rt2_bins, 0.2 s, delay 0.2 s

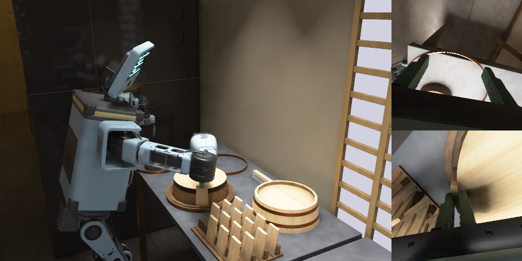R 376 -252 120, -7 -16 -98, 40 90 -17, 10. L 371 500 131, 0 -2 -100, 100 2 0, 88. Base. Camera -301 -1572 884, 42 85 -32, 89 -45 -1

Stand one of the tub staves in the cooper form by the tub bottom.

0 128 128 127 127 128 128 207 128 128 128 128 128 128 51 128 128 128
